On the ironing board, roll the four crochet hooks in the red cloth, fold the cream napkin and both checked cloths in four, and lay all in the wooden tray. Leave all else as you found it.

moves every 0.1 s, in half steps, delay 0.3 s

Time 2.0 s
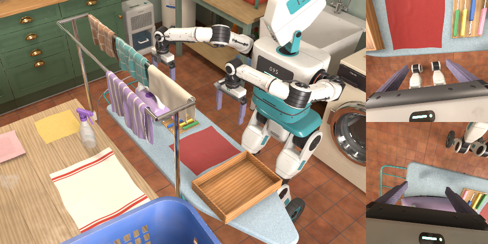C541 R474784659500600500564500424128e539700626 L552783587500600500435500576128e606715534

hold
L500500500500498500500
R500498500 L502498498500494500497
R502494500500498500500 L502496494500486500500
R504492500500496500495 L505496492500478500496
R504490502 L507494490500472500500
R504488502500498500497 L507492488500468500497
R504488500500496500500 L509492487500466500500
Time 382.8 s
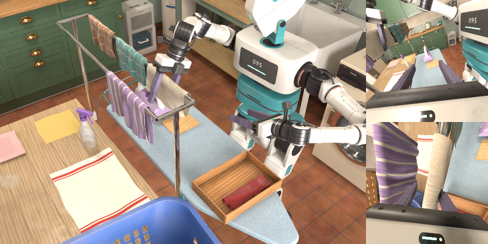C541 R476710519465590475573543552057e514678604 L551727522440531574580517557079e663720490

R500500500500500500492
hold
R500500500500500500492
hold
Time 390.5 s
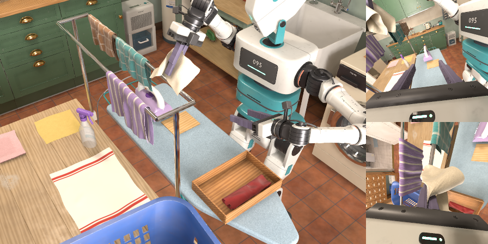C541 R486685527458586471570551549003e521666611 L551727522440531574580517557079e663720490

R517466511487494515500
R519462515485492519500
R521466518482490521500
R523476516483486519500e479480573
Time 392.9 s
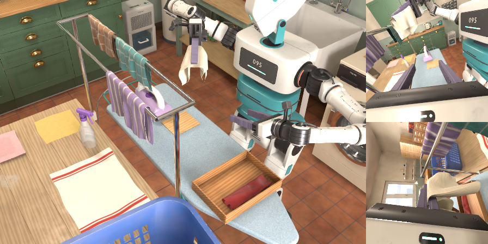C541 R509687544497524403503597524003e489691678 L551727522440531574580517557079e663720490

R523534516486470499500
R523536516488470499500
R523540516490470499500
R525544516490470499500
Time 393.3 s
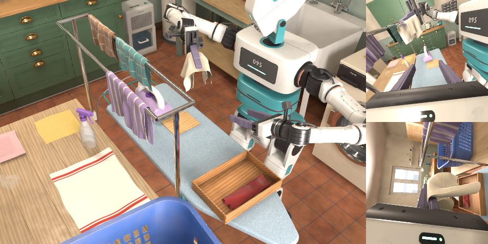C541 R514694548519514403500599514003e487704685 L551727522440531574580517557079e663720490

R527546516490470497500
R527546514492472495500
R521540512494476498500
R516530507494482500500
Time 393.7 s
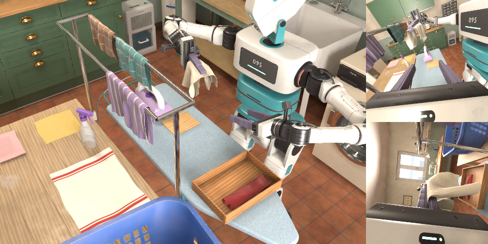C541 R519703551541506409499600506003e486720685 L551727522440531574580517557079e663720490

R510518505496488500500
R506508502
hold
hold
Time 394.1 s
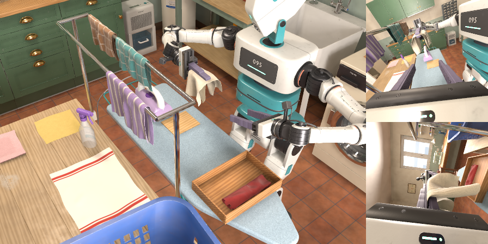C541 R523711554556500417500600500003e485731682 L551727522440531574580517557079e663720490

hold
hold
hold
hold
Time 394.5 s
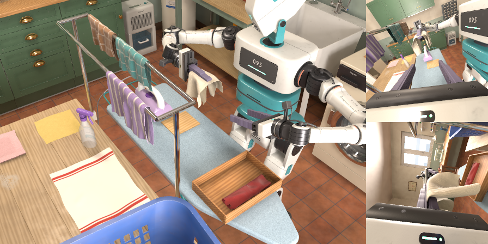C541 R524712554558500419500600500003e485732682 L551727522440531574580517557079e663720490

hold
hold
hold
hold
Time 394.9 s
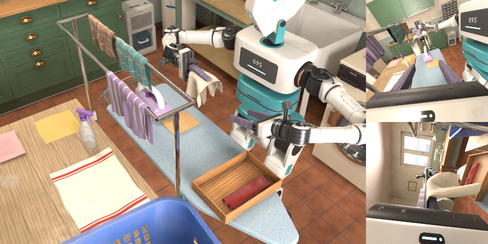C541 R524712554558500419500600500003e485732682 L551727522440531574580517557079e663720490

hold
hold
L499498508502500500497
L497494518506500500485
L494490534508500501500
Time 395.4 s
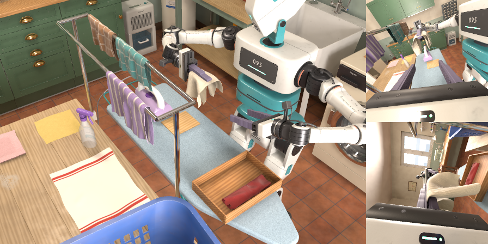C541 R524712554558500419500600500003e485732682 L551727522440531574580517557079e663720490

L490488549512502501471
L486486561516502499500
L481486567518502499484e488500497
L477488567518502501500e480500493
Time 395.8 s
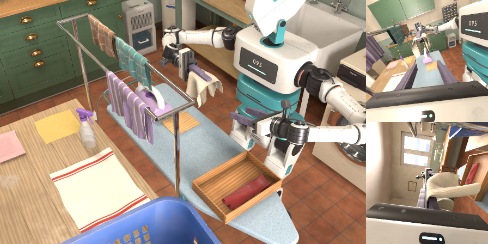C541 R524712554558500419500600500003e485732682 L550726526440528575580515558064e663720490

L471490564518502501492
L468492560516500499500
L466496558514500499500
L468502552512500501500
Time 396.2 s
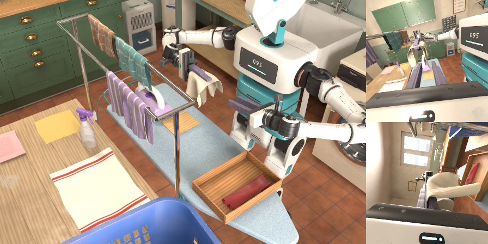C541 R524712554558500419500600500003e485732682 L546723540442518579581508558032e660720489

L471504542508500501497
L478504529504500500500
L487502517504500500500
L493502508
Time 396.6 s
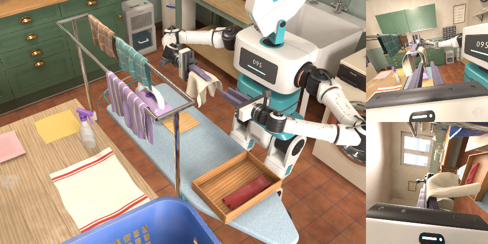C541 R524712554558500419500600500003e485732682 L539722553442509581581501558024e652723487

hold
hold
L500500500500500500478
hold
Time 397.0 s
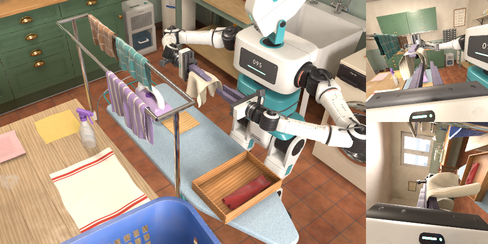C541 R524712554558500419500600500003e485732682 L536723557442506581582500558021e647724486

hold
hold
hold
hold
hold
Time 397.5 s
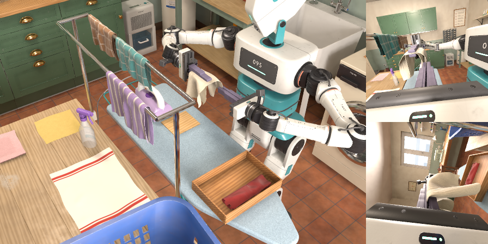C541 R524712554558500419500600500003e485732682 L535723558442506581582500558001e647724486

hold
hold
hold
R500500500500500500511
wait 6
R500498500
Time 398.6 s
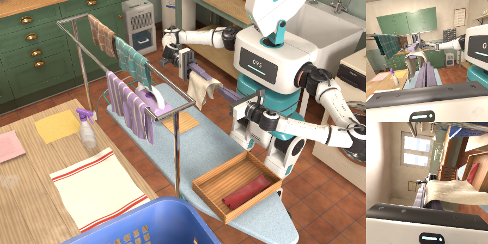C541 R524712554558500419500600500014e485732682 L535723558442506581582500558001e647724486

R500496500
R500494500
R500494500
L500502500
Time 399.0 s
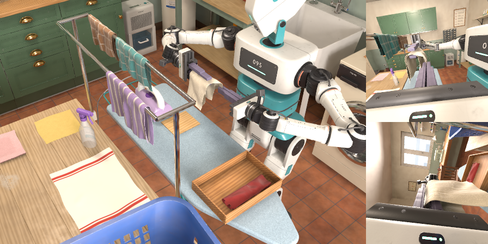C541 R524712554558500419500600500014e485732682 L535723558442506581582500558001e647724486

L500506502
L498510504502500502500
L498514506504500504500
L497516508504498502500
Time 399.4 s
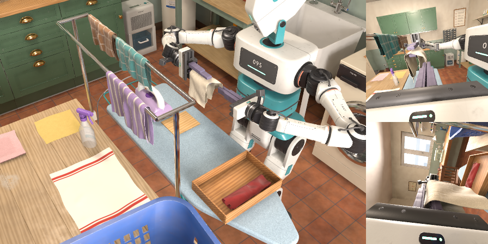C541 R524711554558500419500600500014e485732681 L535723558442506581582500558001e647724486

L499516508504498502500
L499516508504500504500
L497516508504500504500
L498514506504500502500
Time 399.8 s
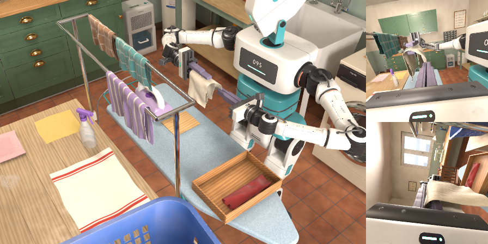C541 R524711554558500419500600500014e485732681 L535727559442503581581500558001e647727486

L500510506
L500506504
L500504502500500500500
hold
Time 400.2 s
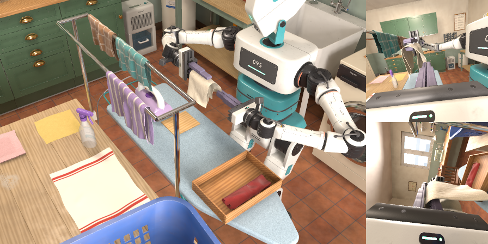C541 R524711554558500419500600500014e485732681 L534730560442499581581500558001e647731486

hold
L500500500
hold
hold
